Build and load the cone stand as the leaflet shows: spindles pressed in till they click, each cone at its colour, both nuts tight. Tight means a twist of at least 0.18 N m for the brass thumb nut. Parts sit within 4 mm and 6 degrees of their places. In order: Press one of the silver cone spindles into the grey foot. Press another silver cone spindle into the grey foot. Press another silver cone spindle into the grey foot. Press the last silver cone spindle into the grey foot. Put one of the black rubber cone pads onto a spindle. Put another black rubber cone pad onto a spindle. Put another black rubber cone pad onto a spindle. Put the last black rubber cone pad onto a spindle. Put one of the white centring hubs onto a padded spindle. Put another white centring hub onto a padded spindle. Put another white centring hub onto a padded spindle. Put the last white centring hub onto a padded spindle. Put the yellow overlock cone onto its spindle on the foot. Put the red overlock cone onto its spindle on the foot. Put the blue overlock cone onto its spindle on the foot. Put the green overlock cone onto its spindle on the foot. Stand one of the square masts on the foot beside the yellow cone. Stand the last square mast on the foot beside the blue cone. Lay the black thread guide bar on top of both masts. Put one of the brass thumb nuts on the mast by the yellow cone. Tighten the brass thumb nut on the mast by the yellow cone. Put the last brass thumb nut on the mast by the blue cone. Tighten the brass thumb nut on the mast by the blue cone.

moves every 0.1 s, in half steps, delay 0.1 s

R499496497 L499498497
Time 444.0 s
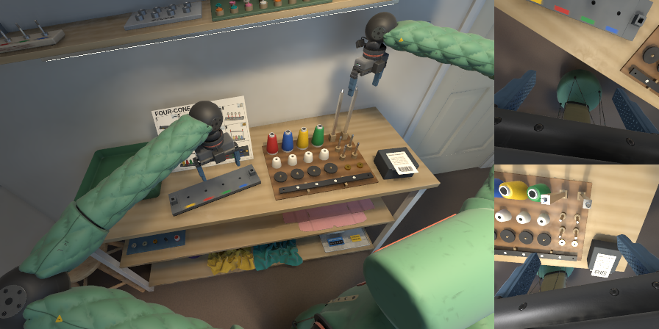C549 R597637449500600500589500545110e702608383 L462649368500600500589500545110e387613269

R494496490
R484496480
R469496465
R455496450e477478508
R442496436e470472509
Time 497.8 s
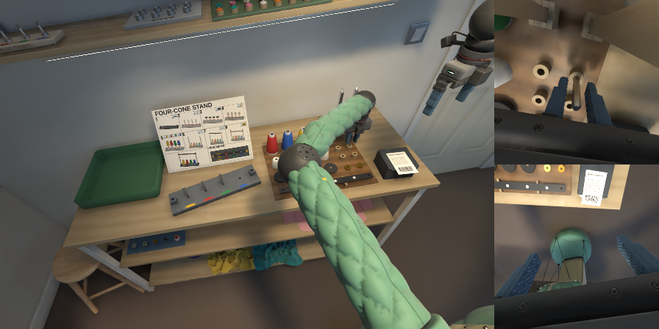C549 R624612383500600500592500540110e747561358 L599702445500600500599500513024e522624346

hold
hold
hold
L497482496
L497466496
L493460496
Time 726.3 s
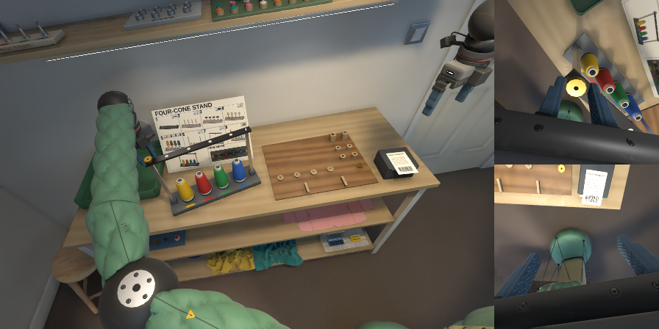C549 R624612382500600500592500540110e748561358 L399643381500600500552500585034e448600264

L504496497500492500500
hold
L504496497500524500500
L504496497500568500500e505510523
L503496499500598500500
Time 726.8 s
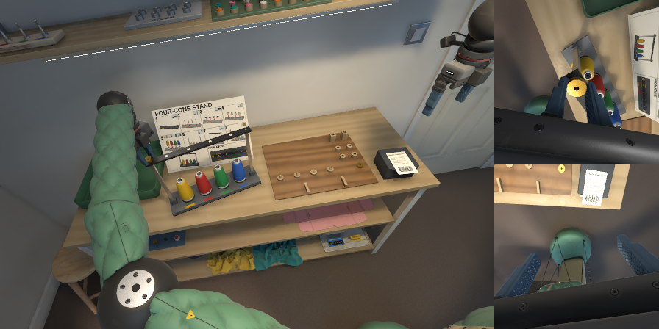C549 R623612382500600500592500540110e748561358 L399643381500600500550500587026e448600264

L503496499500604500500e505516523
L504496497500608500500
L504496497500606500500e504512525
L504496497500604500500
L505496498500608500500e505510523
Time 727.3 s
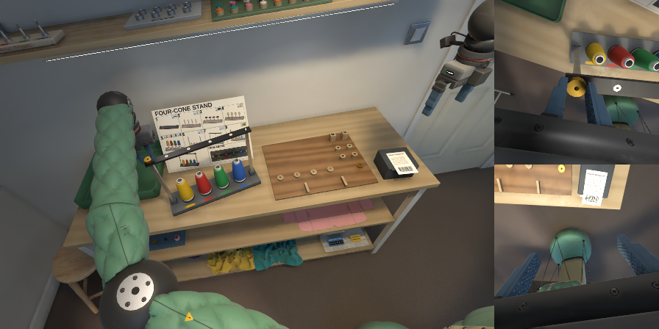C549 R623612382500600500592500540110e748561358 L399643381500600500600500504026e448603264

L503496499500606500500
L504496500500606500500e506512526
L505496498500606500500
L504496497500604500500e505512523
L504496497500606500500
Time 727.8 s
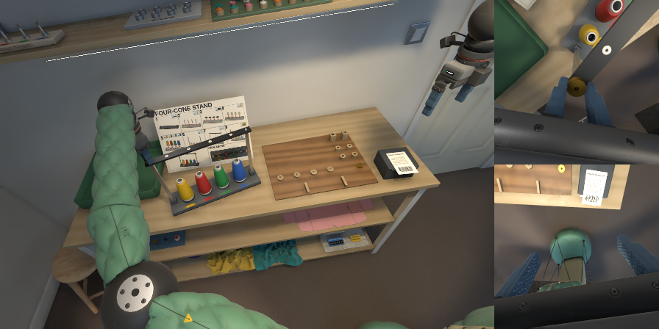C549 R623612382500600500592500540110e748561358 L399643381500600500564500423026e447604264

L504496497500606500500e504510525
L503496499500606500500
L504496497500606500500e504510525
L505496498500606500500
L505496498500602500500e505510523
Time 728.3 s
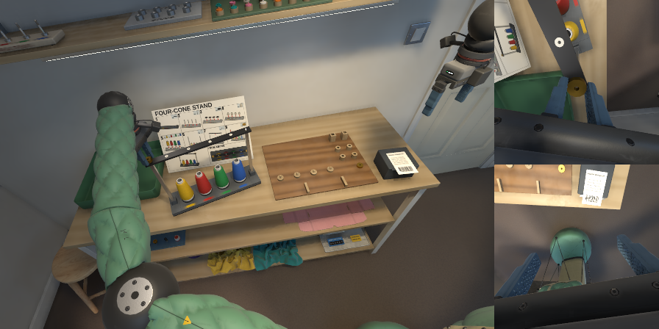C549 R623612382500600500592500540110e748561358 L399643381500600500459500409026e447606264

L504496497498564499500
L504496497498524499500
hold
L504496497500500500500
L504496497500500500510
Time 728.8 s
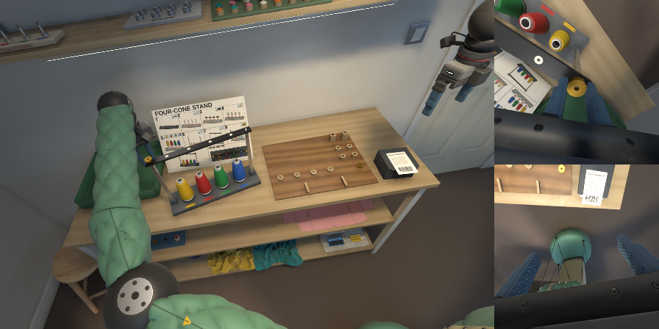C549 R623612382500600500592500540110e748561358 L399643381500600500427500432026e447607264

L504496497500500500508
hold
hold
L503496499500496500500
L503496499500460500500
L504496497500416500500e508500523
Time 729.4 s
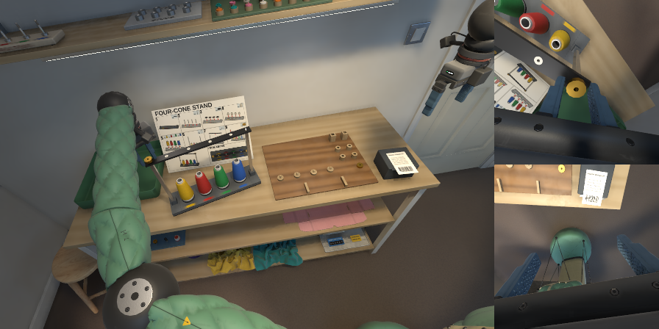C549 R623612382500600500592500540110e748561358 L399643381500600500430500428034e447607264

L504494497500396500500
L504492500500394500500e511498522
L503496499500396500500e510496524
L504496497499394502500
L504496497500394500500e508500523
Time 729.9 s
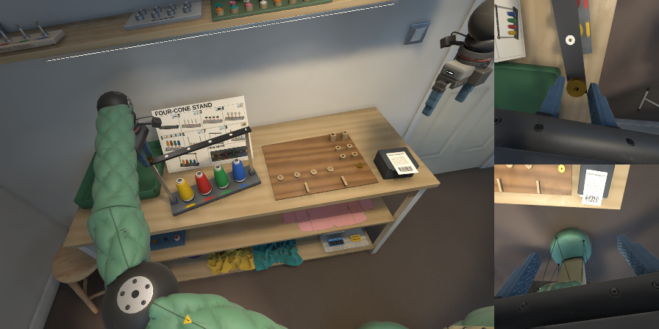C549 R623612382500600500592500540110e748561358 L399643381500600500511500401034e447605264

L503496499500396500500
L503494499500394500500e509498525
L505496498500396500500
L504496497500394500500e508498523
L502498496500394500500
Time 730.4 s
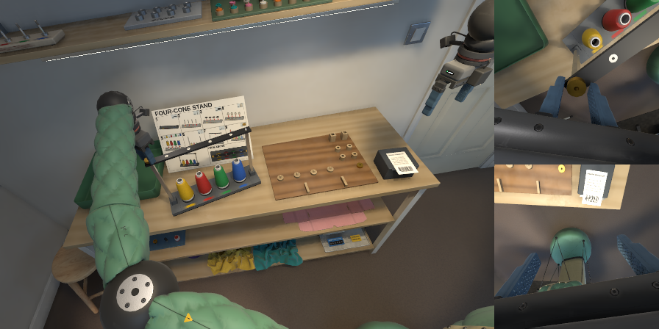C549 R623612382500600500592500540110e748561358 L399643381500600500594500466034e447603264

L503494499500394500500e510498524
L504496497500394500500
L505494498500392500500e510498524
L504496497500394500500
L503494499500396500500e510496528
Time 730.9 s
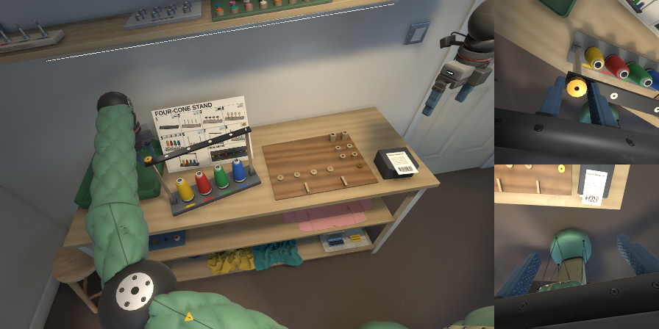C549 R623612382500600500592500540110e748561358 L399643381500600500578500563034e448601264

L501496498500410500466
L504494497500452500500
hold
hold
L503496499499516502500
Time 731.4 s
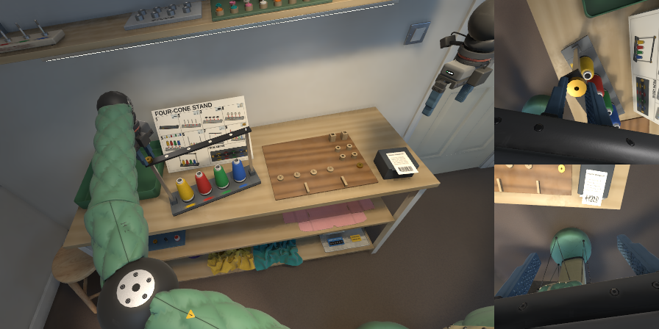C549 R623612382500600500592500540110e748561358 L399643381500600500537500593026e448600264

L503496499499556502500
L504496497500590500500e505512523
L504498497500604500500
L504498497500604500500e505512523
L504498497500606500500
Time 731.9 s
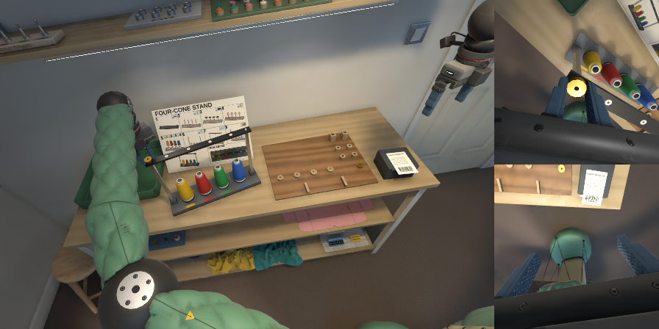C549 R623612382500600500592500540110e748561357 L399643381500600500582500558026e448602264

L503498499500602500500
L503498499500602500500e504512525
L505498498500604500500
L505498498500604500500e505510523
L504498497500598500500
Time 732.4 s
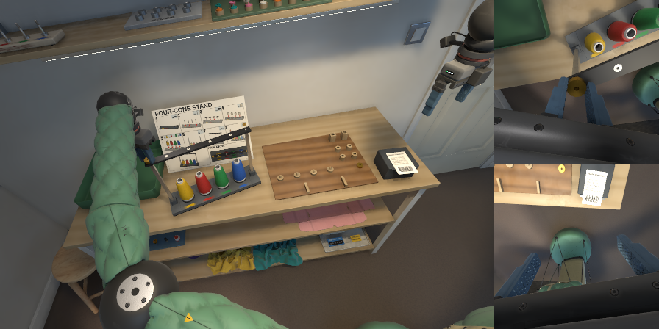C549 R623612382500600500592500540110e748561358 L399643381500600500588500453026e447604264

L504498497500580500500
L503498499500564500500e506506526
L504498500500560500500
L505498498500560500500
L504498497500560500500
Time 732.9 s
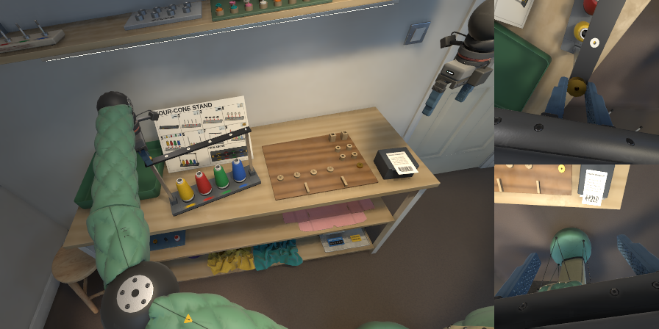C549 R624612382500600500592500540110e748561358 L399643381500600500537500407026e447605264

L503498499500560500500
L503498499500560500500e507506524
L505498498500548500500
L505498498500526500500
hold
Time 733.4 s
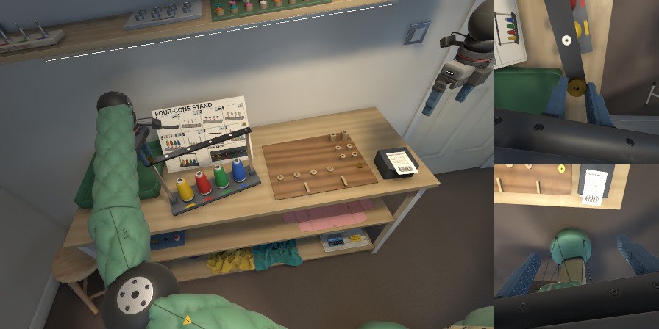C549 R624612382500600500592500540110e748561358 L399643381500600500487500401026e447606264

hold
L504498497500524500500
L504498497500542500500
L504498497500530500500
hold
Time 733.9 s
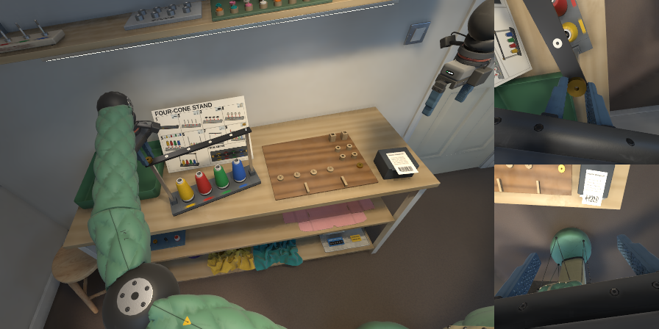C549 R624612382500600500592500540110e748561358 L399643381500600500467500406026e446607264

hold
L503498499500518500500e509500525
L503498499500534500500
L505498498499524502500
hold
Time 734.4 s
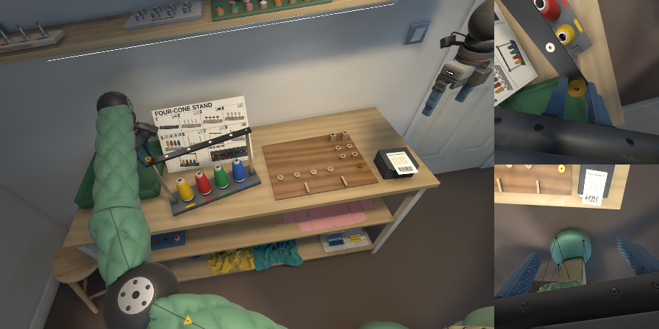C549 R624612382500600500592500540110e748561358 L399643381500600500454500411025e447606264

L504498497500502500500
hold
L504498497500500500511
hold
hold
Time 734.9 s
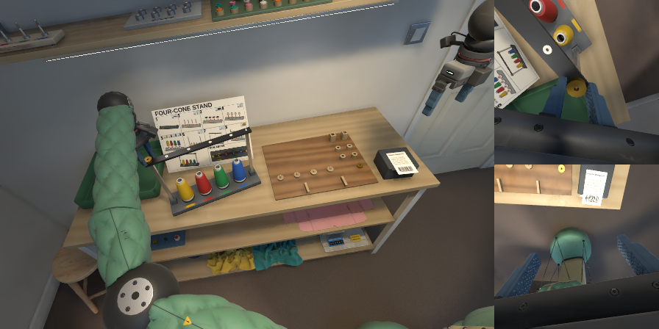C549 R623612382500600500592500540110e748561358 L399644381500600500451500413036e447606264

hold
hold
hold
L504482500
L507472499500500500504
L522472498
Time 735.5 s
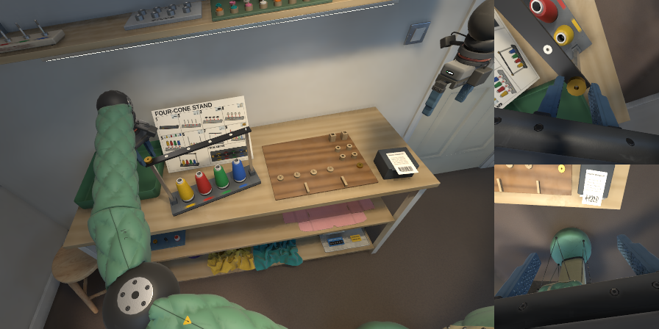C549 R623612382500600500592500540110e748561357 L399641381500600500451500413036e447605264

L538480498
L556484499e502496501
L572486498500498500500e501492498
L588486498500488500500e500494496
L600490501500476500500e500498496
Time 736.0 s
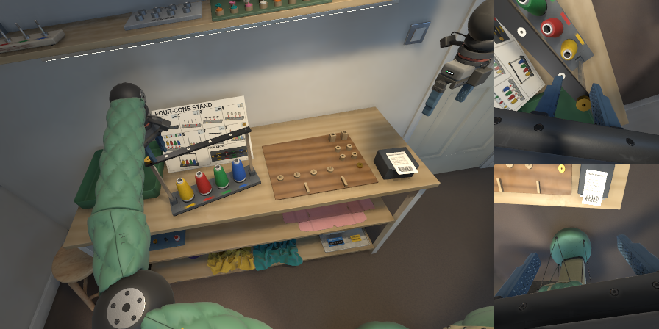C549 R624612382500600500592500540110e748561357 L416638381499600500454500411040e446603258

L606492502500468500500e502496501
L608494503499466497500e503496506
L606498502499466497500e505494512
L607498504500464500500e507492516
L609500505500464500500e509492521
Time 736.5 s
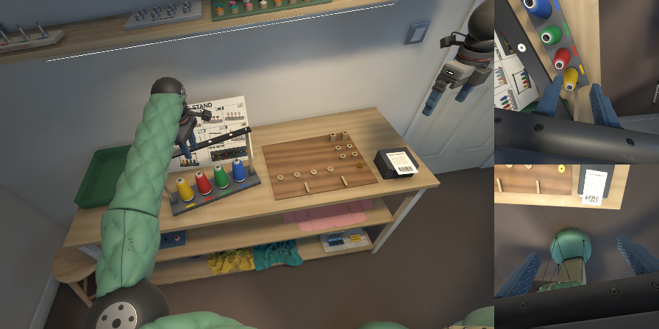C549 R624612382500600500592500540110e748561358 L442637381499600500481500402040e446601255

L608504507501464498500e510492528
L605508508501464498500e510494531
L609512510499464497500e514492537
L610514513498466499500e515492543
L606516515500466500500e518492546
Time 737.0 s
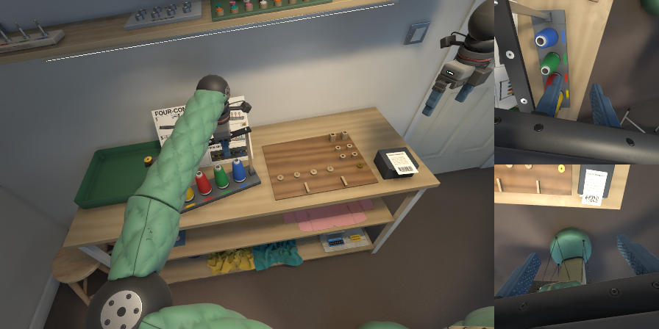C549 R624612382500600500592500540110e748561358 L474641384499600500519500402040e448597260

L601520515501466498500e520492547
L603524516501464498500e521494553
L600526517500464500500e524494559
L597530519500466500500e526496560
L599532520501466498500e530496565
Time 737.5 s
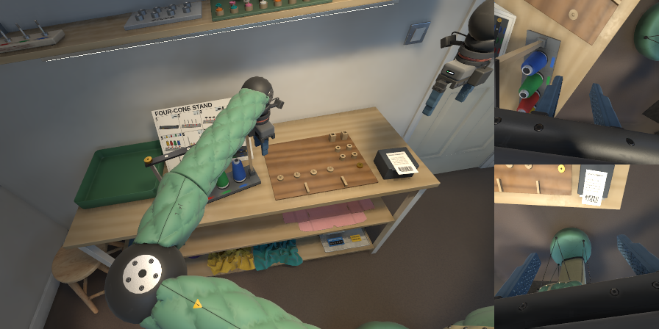C549 R624612382500600500592500540110e748561358 L502648389499600500551500414040e454594272

L595532523501466498500e530498565
L595536523500464500500e535500569
L593538522500464500500e537500569
L594540524501466498500e541502571
L594540524501466498500e543504572
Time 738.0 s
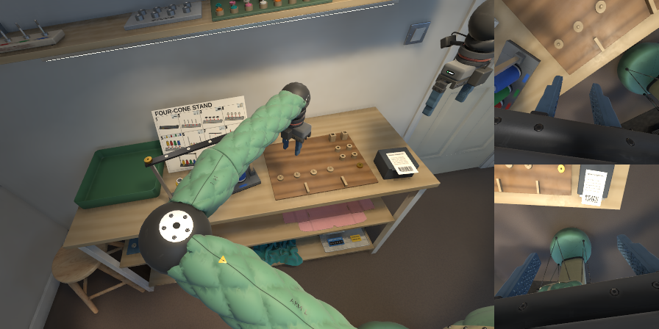C549 R624612383500600500592500540110e748561358 L526658395499600500574500433040e461592284

L592540524500466500500e546506574
L590542523500466500500e551508576
L591544525501464498500e552512575
L589544524501464498500e554512571
L586544522503466499500e557514570
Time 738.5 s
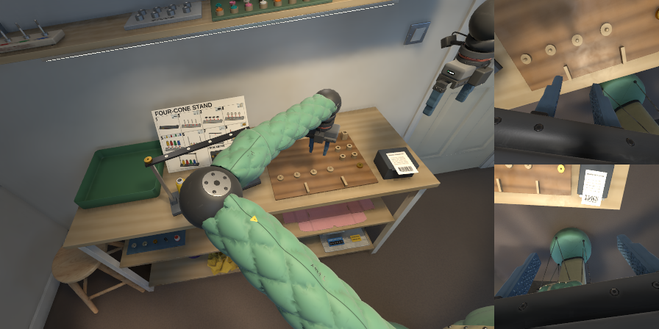C549 R624612383500600500592500540110e748561358 L554672403500600499594500465040e477591306

L590546523502466501500e561518572
L586546522500466500500e563522572
L585546524501466498500e567522569
L587546525501464498500e571522566
L588546523503466499500e573526566
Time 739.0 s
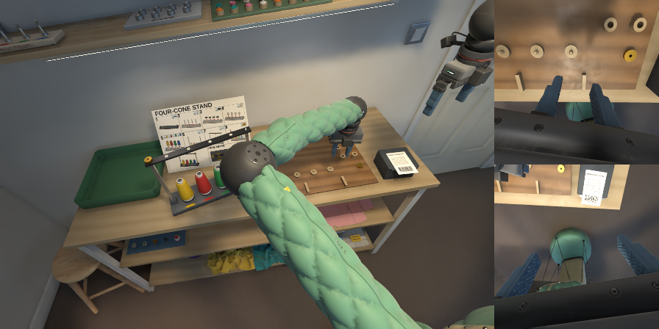C549 R624612383500600500592500540110e748561358 L579686410500600499600500498040e495594323

L590548523503474499500e574532564
L585544524500482500500e574536561
L573538520500490500500e565538552
L559530514e551534540
L535516508e534526526
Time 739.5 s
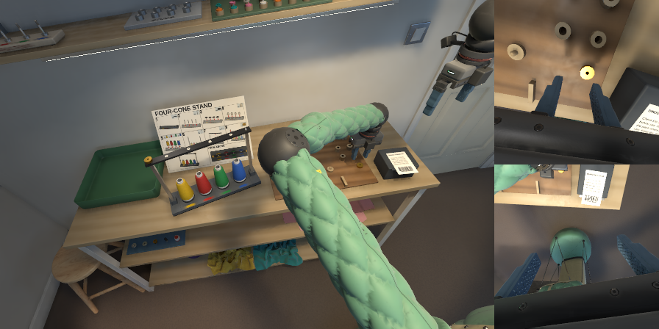C549 R624612383500600500592500540110e748561358 L600698416499600499599501513040e512600336

L517504502
hold
L501498498
hold
hold
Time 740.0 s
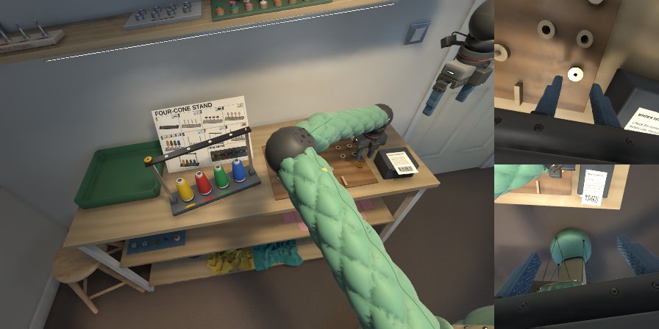C549 R624612382500600500592500540110e747561357 L603699417500600500599500513040e514600337

hold
hold
L496496495
L494498494
L495498497
hold
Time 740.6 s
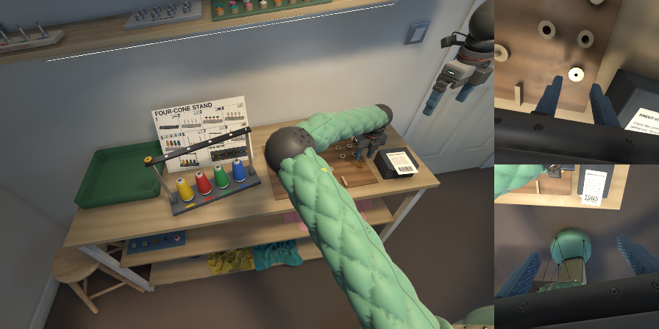C549 R624612383500600500592500540110e748561358 L602700417500600500599500513040e514600337

L499496497
hold
L499500497
L500510496
L501524494
L501540494
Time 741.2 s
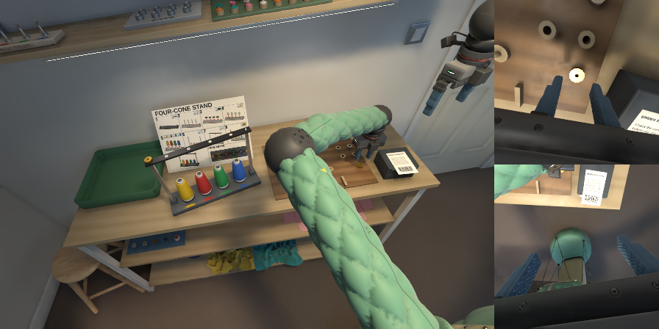C549 R624612383500600500592500540110e748561358 L602702417500600500599500513040e514602338

L500546496e511538517
L499538497e512532516
L499524497e509526512
L500510496e505520507
Le506512506
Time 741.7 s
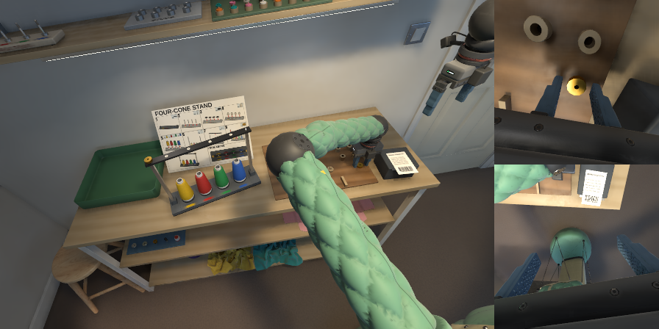C549 R624612383500600500592500540110e748561358 L602712416500600500599500513040e515607339

hold
L499496497501500498460
hold
L498496499500500500500
hold
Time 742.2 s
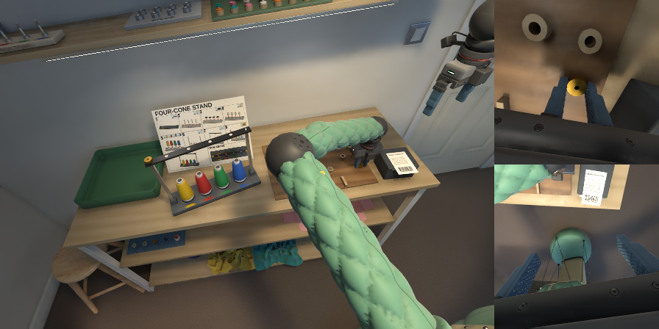C549 R624612383500600500592500540110e748561358 L602712416500600500599500513026e514607339

hold
hold
L495486497500498500500
L488472498500494500500
L468454500500486500500
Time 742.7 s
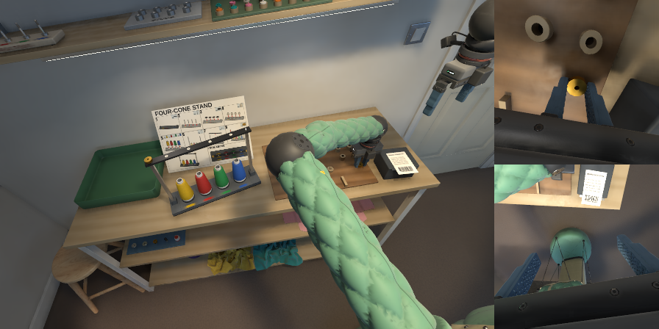C549 R624612383500600500592500540110e748561358 L601709416500600500599500515026e513605338

L445444500500476500500
L427434501500468500500e464470471
L419430501500464500500e466464467
L418430503500464500500
L416430504500464500500
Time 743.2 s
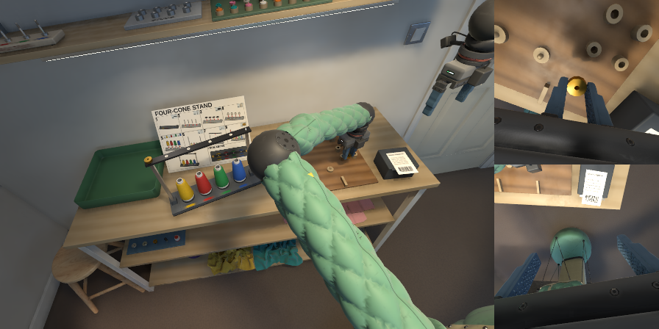C549 R624612382500600500592500540110e748561358 L582692417500600500590500543026e502595328

L413428504500462500500e467474465
L417432502500464500500e474474469
L416430504500462500500e474478469
L414432503500462500500e475482470
L414432503499464502500e479484472
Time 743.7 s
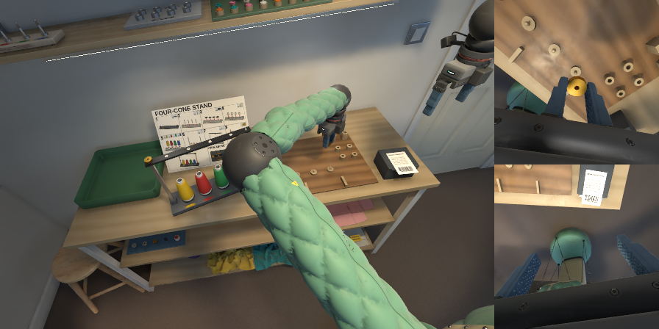C549 R624612383500600500592500540110e748561358 L559674420501600500569499573026e492585316

L414432503499464502500e481484473
L414434503500464500500e484484475
L411434503500464500500
L412436502500464500500
L409436503502462501500e489490483
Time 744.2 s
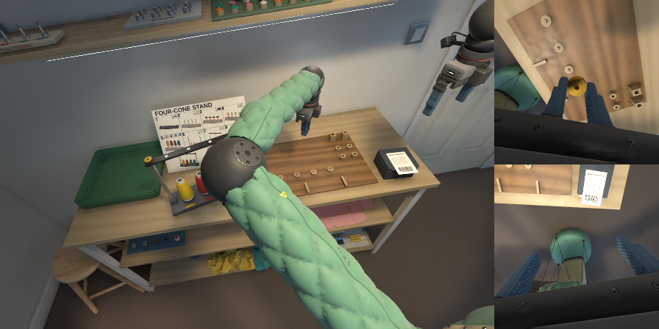C549 R624612383500600500592500540110e748561357 L534656421501600500539500592026e485578306

L409438503501464503500e494488485
L408438502499464502500e496494491
L408444502500464500500e495498493
L407450499500464500500e494500494
L404454492500464500500e492502493
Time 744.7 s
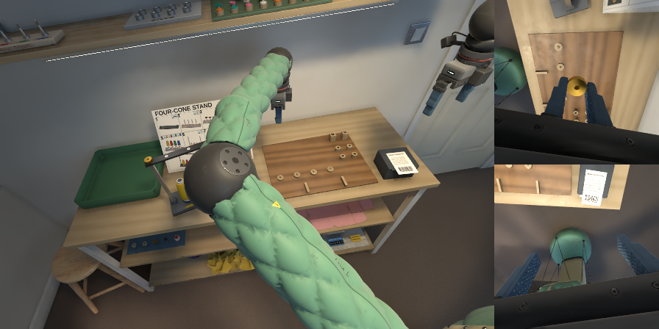C549 R624612383500600500592500540110e748561358 L509641423501600500505500600026e481574298

L401460484502464501500e489504491
L402472471502464501500e478510481
L413486459500466500500e461530479
L433502461499472502500e461538483
L449514465499478502500e475528488
